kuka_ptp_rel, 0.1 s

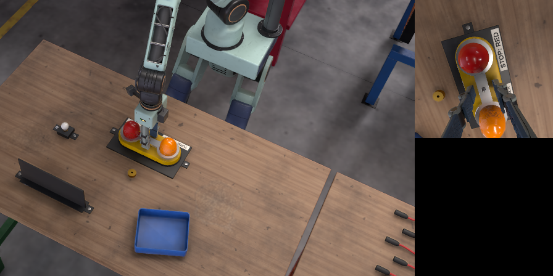R joints 29 32 32 106 -22 49 -75, 502 -33 59, -1 0 -100, -100 2 1, 40. Torso joints 320. Camera 1472 436 1646, -55 -16 -82, -42 90 10

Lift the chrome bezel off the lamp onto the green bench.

PTP_REL {A1 0.07, A2 -0.02, A3 -0.01, A4 -0.06, A5 0.03, A6 0.08, A7 -0.10}
GRIP(9.9)
